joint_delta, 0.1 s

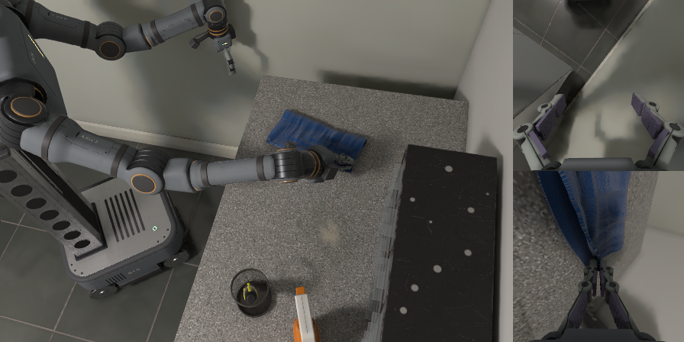R joints 55 36 42 49 -63 36, 736 -523 904, 73 12 -68, 61 34 72, 2. L joints 48 -16 51 -11 -100 10, 623 75 763, 0 0 -100, 0 100 0, 106. Torso joints 614. Camera 384 -1047 1949, 12 50 -86, 91 -40 -11

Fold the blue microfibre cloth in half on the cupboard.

R502500499499499500518
